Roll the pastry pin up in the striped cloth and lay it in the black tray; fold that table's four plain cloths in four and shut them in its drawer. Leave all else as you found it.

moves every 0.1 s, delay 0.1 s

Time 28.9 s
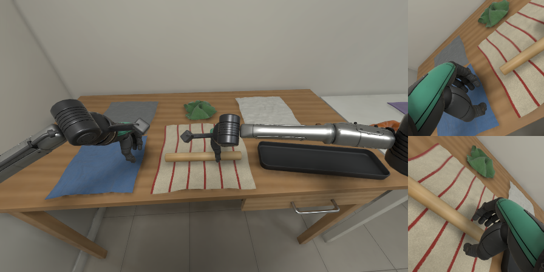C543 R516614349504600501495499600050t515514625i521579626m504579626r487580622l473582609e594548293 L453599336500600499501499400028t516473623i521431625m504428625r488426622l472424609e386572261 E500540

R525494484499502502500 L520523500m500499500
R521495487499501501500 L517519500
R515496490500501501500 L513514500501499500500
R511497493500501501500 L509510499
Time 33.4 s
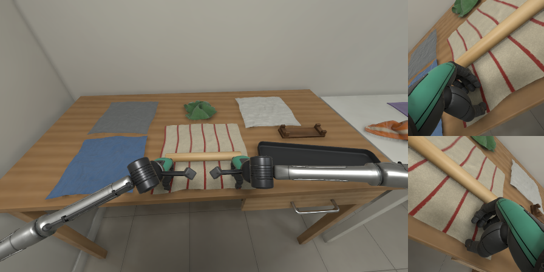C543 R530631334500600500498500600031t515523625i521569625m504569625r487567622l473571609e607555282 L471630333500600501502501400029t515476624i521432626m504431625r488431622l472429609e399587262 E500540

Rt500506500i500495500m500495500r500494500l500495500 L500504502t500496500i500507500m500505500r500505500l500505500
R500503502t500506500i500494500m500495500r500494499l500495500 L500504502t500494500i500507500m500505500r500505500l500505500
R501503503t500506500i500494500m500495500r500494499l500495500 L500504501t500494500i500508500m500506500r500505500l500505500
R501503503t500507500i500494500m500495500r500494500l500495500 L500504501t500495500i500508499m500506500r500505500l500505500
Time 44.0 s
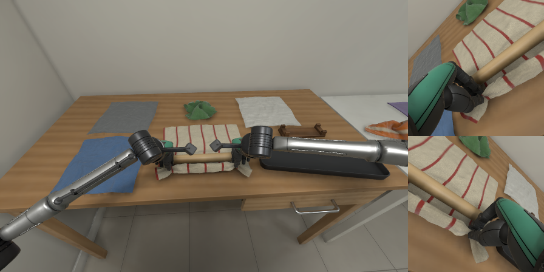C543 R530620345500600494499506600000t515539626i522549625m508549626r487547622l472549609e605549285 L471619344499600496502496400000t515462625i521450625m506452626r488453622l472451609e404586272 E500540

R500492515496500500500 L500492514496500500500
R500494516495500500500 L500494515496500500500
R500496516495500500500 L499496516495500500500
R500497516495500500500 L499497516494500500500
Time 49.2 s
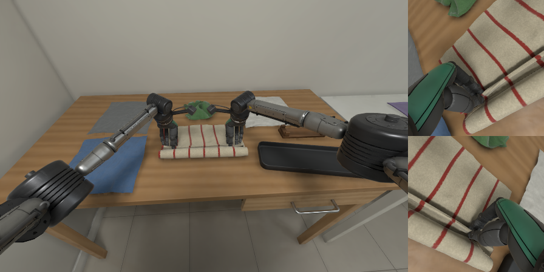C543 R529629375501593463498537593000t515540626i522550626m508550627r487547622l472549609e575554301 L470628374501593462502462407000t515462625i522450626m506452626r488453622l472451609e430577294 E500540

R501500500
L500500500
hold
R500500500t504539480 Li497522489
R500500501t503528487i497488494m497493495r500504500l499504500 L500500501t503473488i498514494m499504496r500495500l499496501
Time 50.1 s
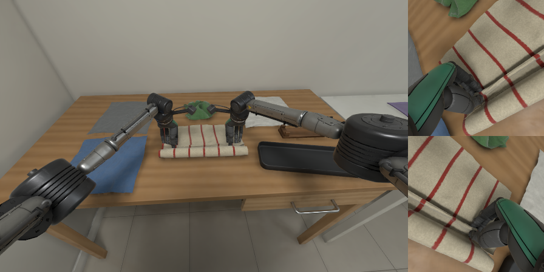C543 R530629376501593463499537593004t515538624i521556625m505558625r487561623l471563610e574554301 L470629375501593462502462407005t515463624i521443625m504443625r488441622l472439610e431576295 E500540

R500499504t500493500i500507500m499504500l501502499 L500499504t500506500i500494499m500494500l501496500
R500499504t500499500 L500500504t500501500i500499500
R500500503i500500501 L500500504m500501501
R500500503i500499501 L500499503t501495499i500499500m500499500r500502500l500502500
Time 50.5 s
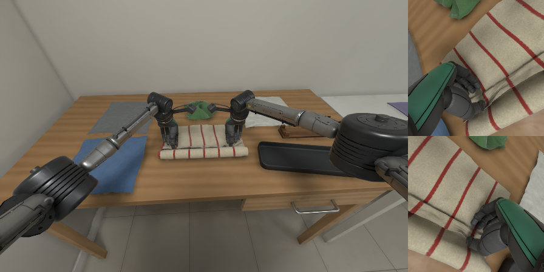C543 R530629378501593463498537593022t515528624i521565625m504565625r487565622l472567609e572554302 L470629376501593462502462407022t515472624i521435625m504435625r488435622l473433609e432575296 E500540

R500500503 L500500503t500499500i500500501m500501500r500499500l500499500
Ri500501500 Lr500499500l500499500
R500500501 Li500501500m500501500
hold
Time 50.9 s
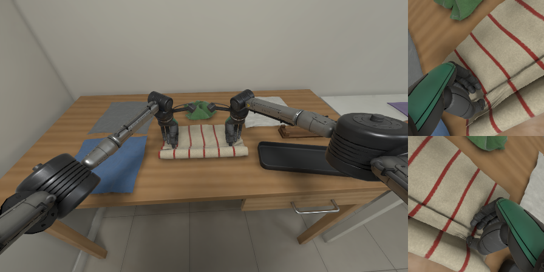C543 R530629379501593463498537593021t515529624i521564625m504565625r487565622l472567609e571555302 L470629377501593462501462407019t515470624i521436626m504436625r487435622l473433610e433574296 E500540

Lt500501500i500499500
L500499500
R500499500i500502501
R500495501 L500495501
R500491502 L500491502
R500485502 L500485503
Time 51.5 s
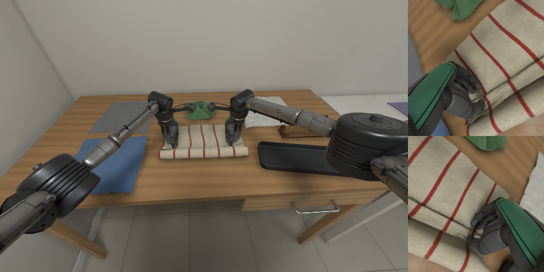C543 R530628379501593463498537593022t515529624i521566626m504565625r487565622l472567609e571554302 L470627378501593462502462407021t515471624i521435626m504436625r487435622l473433610e433574296 E500540

R500482502i500499499 L500482502
R500480501502500500500 L500480500502500500500e492495501
R500482497505500500500 L500482497505500501500e486500497
R500485491509500500500 L500487491509500501500
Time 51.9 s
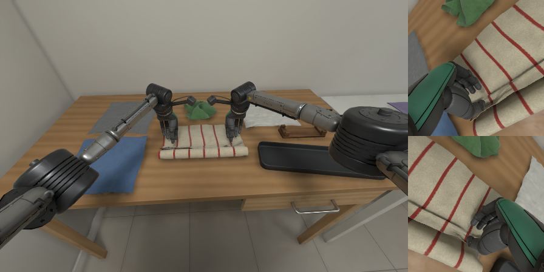C543 R530621380501594465499535594021t515529624i521565625m504565625r487565622l472567609e575550302 L470620378501593464502464407021t515471624i521435626m504436625r487435622l473433610e430572297 E500540

R501491485512500500500 L500492485512500500500
R500493482514500501500 L499495481514500500500
R500495481514500501500 L499495481514500500500
R500495481513499501500 L499496481514500500500
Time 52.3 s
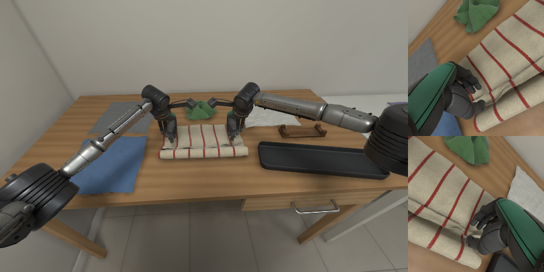C543 R530617375501598482499518598021t515529624i521565625m504565625r487565622l472567609e589548297 L470617373500598482502482402021t515471624i521435626m504436625r487435622l473433610e419579288 E500540

R500496481513499501500 L500496481513500501500
R499495482514500501500 L500496482513500501500
R500496481514500500500 L500496482514500500500
R500496481514500500500 L499496481514500500500
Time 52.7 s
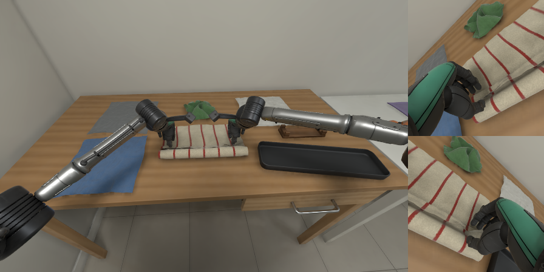C543 R530615368500600503498497600021t515529624i521565625m504565625r487565622l472567609e598548291 L469615366499600502502502400021t515471624i521435626m504436625r487435622l473433610e410583279 E500540

R500496482513499501500 L499496481514500500500
R500496483513499501500 L500497483513500501500
R500497484512500500500e509500492 L500498485511500501500
R498497487510500500500e504487499 L500498488510500500500
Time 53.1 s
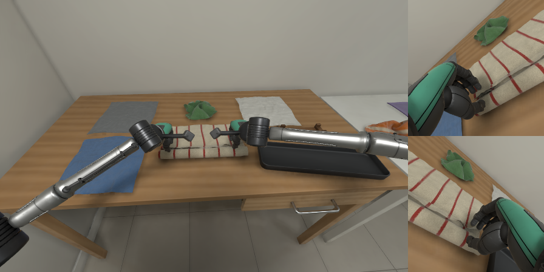C543 R530614361499597522497478597021t515529624i521565625m504565625r487565622l472567609e604550286 L469613360499597522502522403021t515471624i521435626m504436625r487435622l473433610e403585271 E500540

R496497490508499501500e497471507 L499498490508500500500
R491499490506499501500e484451517 L499499492506500500500
R499499494504500500500e473439519 L500499494504500500500
R506498499502501499500e480453511 L500499497502500500500
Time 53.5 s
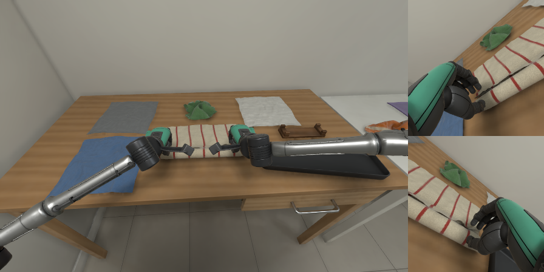C543 R527613357498594533497467594021t515529624i521565625m504565625r487565622l472567609e598532291 L469612356499594533502533406021t515471624i521435626m504436625r487435622l473433610e400586266 E500540

R507498501e492480503 Le498498501
Re498497501
hold
L500501499
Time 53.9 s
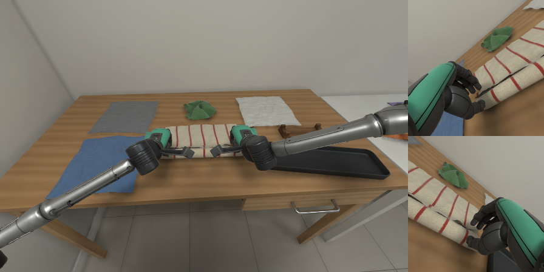C543 R530612357499594534497466594021t515529624i521565625m504565625r487565622l472567609e596526292 L469612356499594534502534406021t515471624i521435626m504436625r487435622l473433610e400586267 E500540

hold
Lt515495500i501487501m500494502r500499500
R500500500 Lt538478492i502463498m499471505r499488502l498496500
Lt548459477i504443487m500439497r497458500l495485499
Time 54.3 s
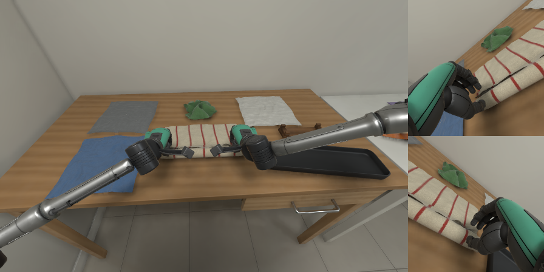C543 R530612357499594534497466594021t515529624i521565625m504565625r487565622l472567609e596526292 L469612355499594534502534406024t524469625i521427626m504432626r487434622l473433610e400586266 E500540

Lt535446462i505439472m500429481r496441490l490462490
Lt503444456i503464479m501444472r496439474l489457483
Lt492463469i501484488m501471479l493467482
Lt488482486i501492492m501489490l498484488
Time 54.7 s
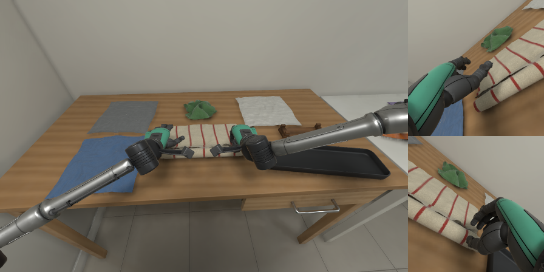C543 R530612357499594534497466594021t515529624i521565625m504565625r487565622l472567609e596526292 L469612355499594534502534406033t566406581i526363603m504353608r483366607l461391598e400586266 E500540

Lt493495498m500497497r500494494l500493494
Ri500501500 Ll500495495
Rt514506500i501511502m500505502r500501500
Rt538523492i502541498m500529505r499512503l499505500 Ll500498497
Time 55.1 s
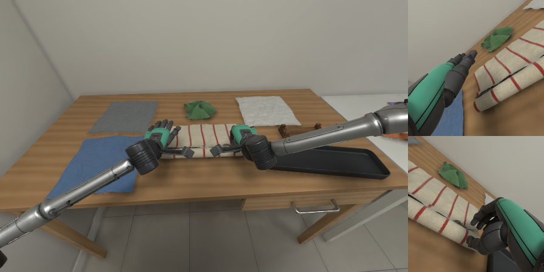C543 R530612357499594534497466594021t516529624i521565625m504565626r487565622l472567609e596526292 L469612355499594534502534406029t556396574i527356597m504347602r482355597l460378587e400586266 E500540

Rt548541477i504558487m500561496r497543500l495516499 Ll500498497
Rt535554462i504561472m501572481r497559490l490539490 Lt501500500l500499498
Rt503555456i503538475m501556472r497561474l490543483
Rt490535471i502518484l493532482
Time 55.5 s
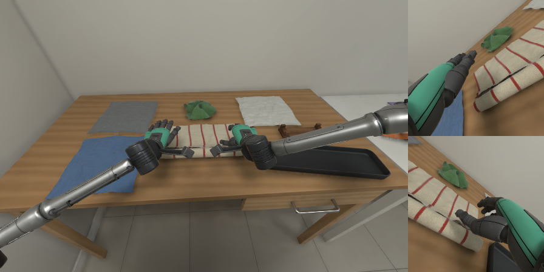C543 R530612357499594534497466594042t571577595i526632608m504636618r484617618l465596605e596526292 L469612355499594534502534406030t557396574i527356597m504347602r482355597l461379587e400586266 E500540

Rt489515488i501506493r499517486l498515488 Lt499500500l499498498
Rt493505497m500503496r499506494
Rl500505495 L500502499501500500500l499498497
Rt497501500l499504495 L502513493503500500500l500498497
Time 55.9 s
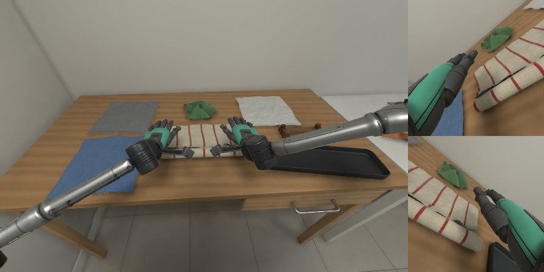C543 R530612357499594534497466594030t557603575i527643597m504653602r482644598l461619589e596526292 L469612355499594534502534406030t557397574i527356597m504347602r482355597l460377586e400586266 E500540

L505526486505500500500t498499500l500499499
Rt500501500 L506533482506499500500t501500500l500501500
L506534482507499500500t501500500
L506533483507500500500t500500501e503509482
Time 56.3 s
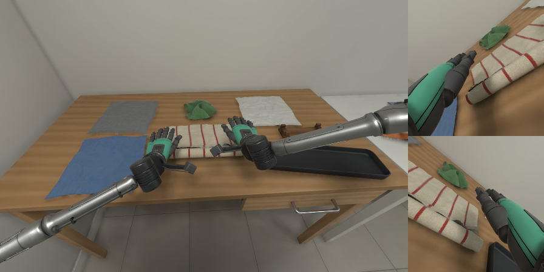C543 R530612357499594534497466594030t556604575i527643597m504653602r482645598l460623585e596526292 L471623350499591541503541409030t556396574i527356596m504347602r482355597l460377585e401591259 E500540

Rt500500499 L506531484506500500500t499500500e503507485
L504519489l500500501
L501508495501500500500
L500500500l500500501
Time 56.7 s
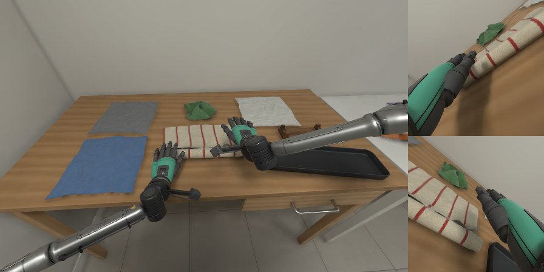C543 R530612357499594534497466594029t555604574i527643597m504653602r482645598l460623585e596527292 L472633345499588547503547412030t556396574i527356596m504347602r482355597l460377585e401593255 E500540

Rt500500501
hold
Ll500500499
hold
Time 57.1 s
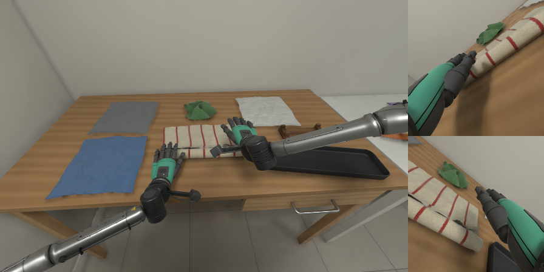C543 R530613357499594534497466594030t556604575i527643597m504653602r482645598l460623585e596527292 L472633345499588547503547412030t556396574i527356596m504347602r482355597l460377586e401593255 E500540

Rt501500500 L499499501
hold
hold
hold
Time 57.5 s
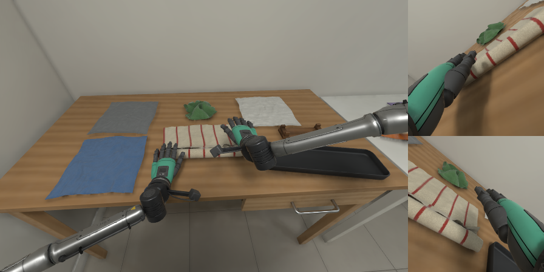C543 R530612357499594534497466594030t557603575i527643597m504653602r482645598l460623585e596527292 L472633345499588547503547412030t556396574i527356596m504347602r482355597l460377585e401593255 E500540

R500500499t498501500
R497502497499499501500e503505499
R493504494496497501500e505510498
R488507491494495502500t501500500e508514497
R484507489493494504500e509518496
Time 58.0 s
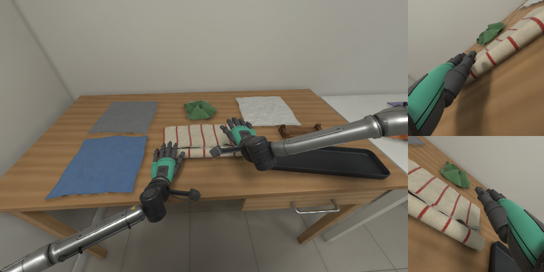C543 R527614355497595531495469595029t556604575i527643597m504653602r482645598l460623585e598530291 L472633345499588547503547412030t556396574i527356596m504347602r482355597l460377585e401593255 E500540

R482510486492492505500e511525494
R481505486492490506500t499500500e514528490
R483503486492489506500t498501500e517532486
R488500488493488507500e519534481 L501500499
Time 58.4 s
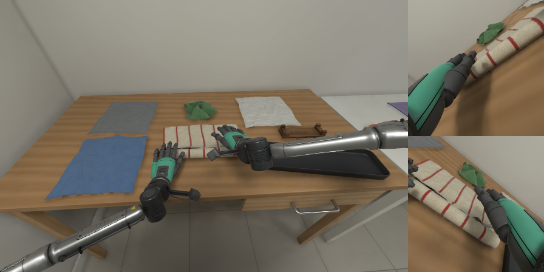C543 R519617349487597519485480597030t557603574i527643597m504653602r482645598l460623585e603541288 L472633345499588547503547412030t556396574i527356596m504347602r482355597l460377585e401593255 E500540

R495496492496488508500t500501500e520532477
R503492497499489508500t500500499e520530473
R511491500502489507500t501500500e520527470
R519488504506490506500t499500500e520522467
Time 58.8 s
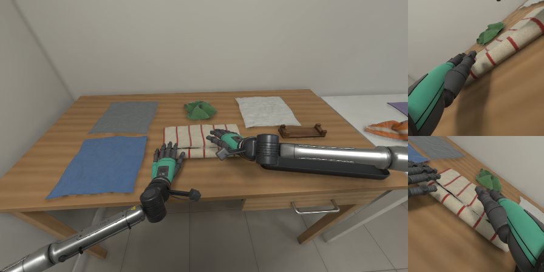C543 R517615346475596511471482594030t557603574i527643597m504653602r482645598l460623585e611554277 L472633345499588547503547412030t556396574i527356596m504347602r482355597l460377585e401593255 E500540

R527487507509492504500e519517466
R533486509510494502500e517512467
R536486509511495500500t498501500e516507468
R537486509512496498500e514503470
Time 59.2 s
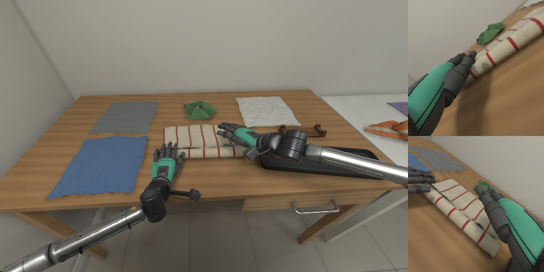C543 R529609349469593519462469587030t556603574i527643597m504653602r482645598l460623585e619559263 L472633345499588547503547412030t556396574i527356596m504347602r482355597l460377585e401593255 E500540

R536486508513497497500e511500474
R532487507512497496500e510497478
R527489505510498495500e508496483
R522491504507499496500e505497487
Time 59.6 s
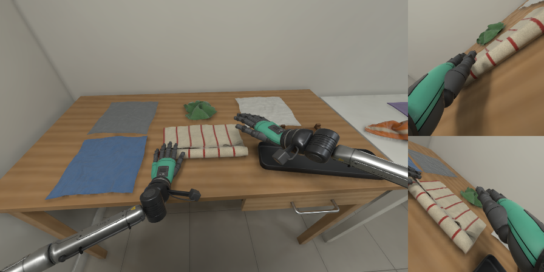C543 R544604353472590534456456578029t555604574i527643597m504653602r482645598l460623585e623558253 L472633345499588547503547412030t556396574i527356596m504347602r482355597l460377585e401593255 E500540

R515493503505499497500e504497490
R508496501503499498500
R503499500
hold
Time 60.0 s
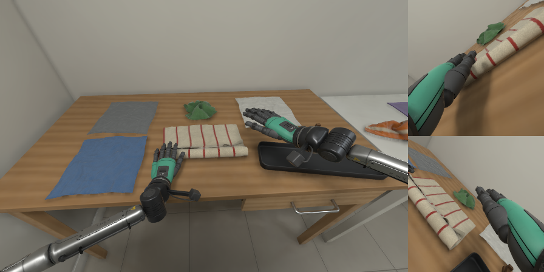C543 R549601354475588540453453575029t555604574i527643597m504653602r482645598l460623585e624557251 L472633345499588547503547412030t556396574i527356596m504347602r482355597l460377585e401593255 E500540

hold
hold
R499499500
R497499499499501503500
R494498498497502507500
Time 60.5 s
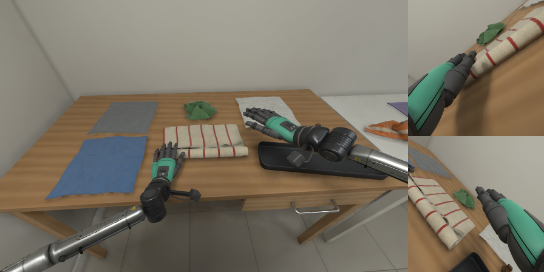C543 R549601354474588539454453575029t555604574i527643597m504653602r482645598l460623585e624557251 L472633345499588547503547412030t556396574i527356596m504347602r482355597l460377585e401593255 E500540

R490497497495502511500
R485495496493502515500
R482494494491503520500
R479492493488504524500
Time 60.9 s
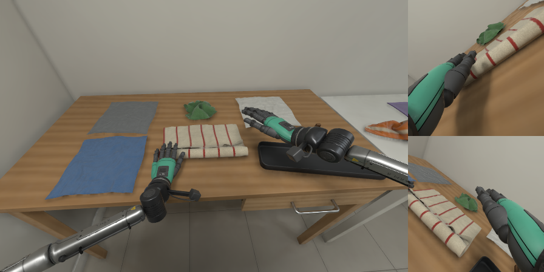C543 R543599352457584532467452581029t555604574i527643597m504653602r482645598l460623585e623559251 L472633345499588547503547412030t556396574i527356596m504347602r482355597l460377585e401593255 E500540

R477488493486505528500e498504502
R476484493483506532500e498504503
R475482493481506535500e498505502
R476480493478506538500
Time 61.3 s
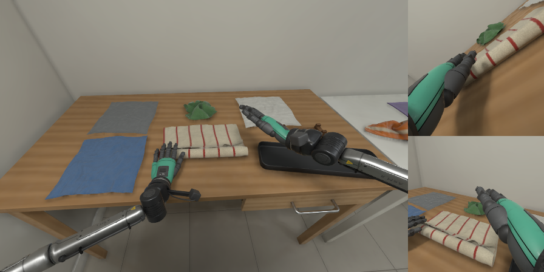C543 R531592349425563520494464593029t555604574i527643597m504653602r482645598l460623585e622561252 L472633345499588547503547412030t556396574i527356596m504347602r482355597l460377585e401593255 E500540

R478475495475506542500
R482473496473506545500
R486471499471506547500
R491472502468505549500e496506504
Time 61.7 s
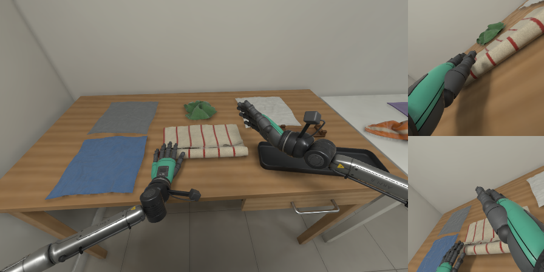C543 R523579347401511513514505599029t555604574i527643597m504653602r482645598l460623585e620566252 L472633345499588547503547412030t556396574i527356596m504347602r482355597l460377585e401593255 E500540

R496473505466505551500e496506505
R501476508465504553500e495508503
R507481510464504555500e494511502
R512485512463503557500e494511501
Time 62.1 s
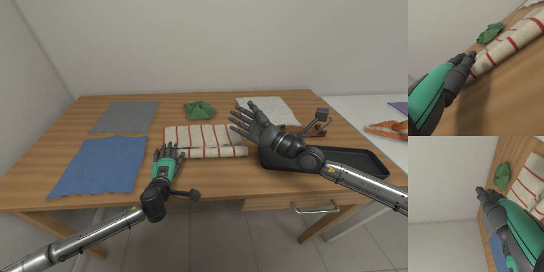C543 R524567351420448530494557582029t555604574i527643597m504653602r482645598l460623585e618569254 L472633345499588547503547412030t556396574i527356596m504347602r482355597l460377585e401593255 E500540

R515494514463502558500e494512501
R517500515463502558500e493512501
R518509514464503558500e493512500
R518516512465503558500e493511500
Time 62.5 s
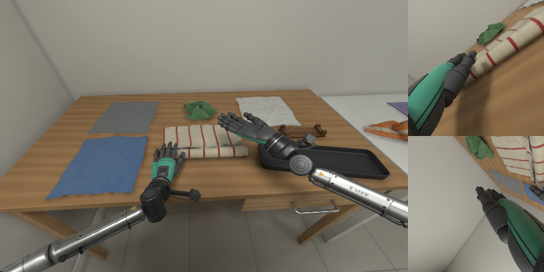C543 R533566358479429567440564548029t555604574i527643597m504653602r482645598l460623585e615574254 L472633345499588547503547412030t556396574i527356596m504347602r482355597l460377585e401593255 E500540

R517523510466503558500e493511500
R514529507467504558500e493511499
R511532504469505557500e493511500
R507534500471507555500e493510500
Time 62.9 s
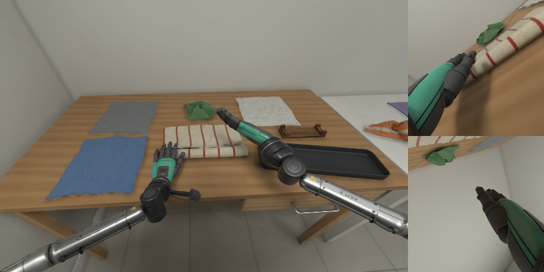C543 R541579363529473592407514533029t555604574i527643597m504653602r482645598l460623585e613578254 L472633345499588547503547412030t556396574i527356596m504347602r482355597l460377585e401593255 E500540

R503536497473508553500e493510499
R500534494475509550500e493509499
R498534492477510547500e493509499
R496533490478511544500e494509499
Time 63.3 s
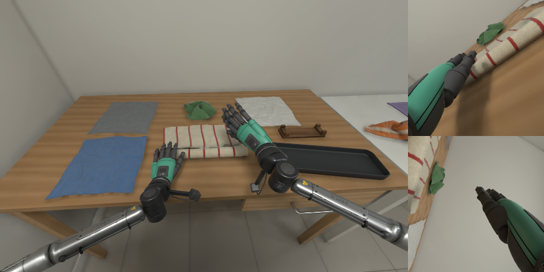C543 R542596360538533586422462549029t555604574i527643597m504653602r482645598l460623585e610582254 L472633345499588547503547412030t556396574i527356596m504347602r482355597l460377585e401593255 E500540

R494530489480511541500e494508499
R493527488482512537500e495507498
R493523487483512533500e495506499
R493520488485511529500e495505499
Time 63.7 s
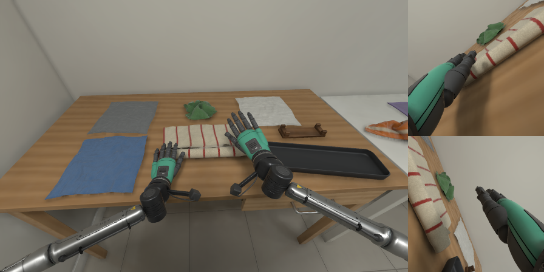C543 R539609355521572567459445573029t555604574i527643597m504653602r482645598l460623585e607585253 L472633345499588547503547412030t556396574i527356596m504347602r482355597l460377585e401593255 E500540

R493518489487510525500e496505499
R493515490489510521500e496504499
R494512491491508517500e496504500
R496509493493507513500e498502499
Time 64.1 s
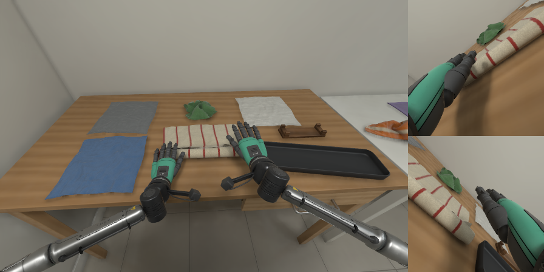C543 R535617350504585552488449585029t555604574i527643597m504653602r482645598l460623585e606587253 L472633345499588547503547412030t556396574i527356596m504347602r482355597l460377585e401593255 E500540

R497506495495505509500e498502500
R498503497497503505500
R499502498498501502500
hold
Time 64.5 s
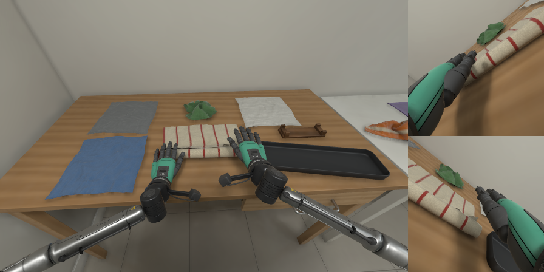C543 R534619348498588547497453588029t555604574i527643597m504653602r482645598l460623585e605588252 L472633345499588547503547412030t556396574i527356596m504347602r482355597l460377585e401593255 E500540

R500499500
hold
hold
R497507500 L500501501
R494519500 L500502502
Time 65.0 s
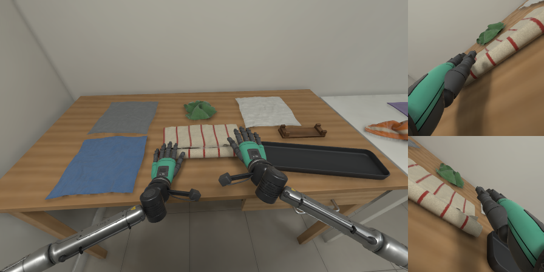C543 R534620348499588547497453588029t555604574i527643597m504653602r482645598l460623585e605588252 L472633345499588547503547412030t556396574i527356596m504347602r482355597l460377585e401593255 E500540

R492527500 L500503502
R493528500 L500504502
R496527500 L500505501
R498527500501500500500e494506497 L500505500
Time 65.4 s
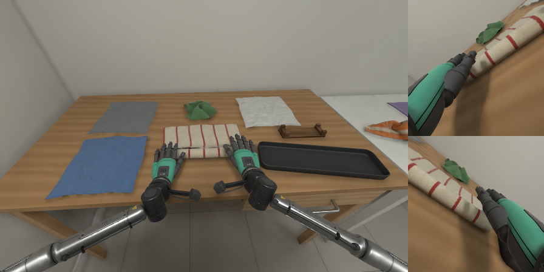C543 R531631348499588547497453588029t555604574i527643597m504653602r482645598l460623585e600593251 L472635346499588547503547412030t556396574i527356596m504347602r482355597l460377585e402593255 E500540

R499520499 L500504500
R500509499
hold
hold
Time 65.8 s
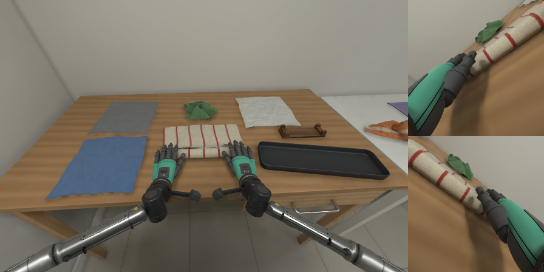C543 R531636348499588548497452588029t555604574i527643597m504653602r482645598l460623585e599594250 L472636346499588547503547412030t556396574i527356596m504347602r482355597l460377585e402594255 E500540

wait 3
R500501500 L500501500
hold
R500502500 L500502499
R500502500 L500502499
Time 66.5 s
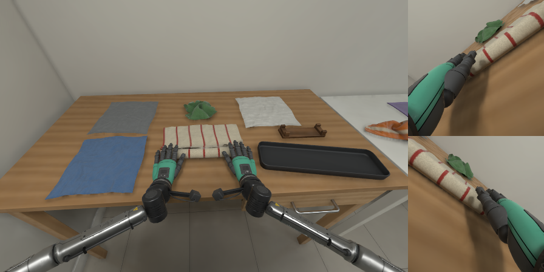C543 R531637348499588548497452588029t555604574i527643597m504653602r482645598l460623585e599594250 L472637346499588547503547412030t556396574i527356596m504347602r482355597l460377585e402594255 E500540

R500502500 L500502500
R500502500 L500501500
R500502500 L500501500
R500502500 L500502500
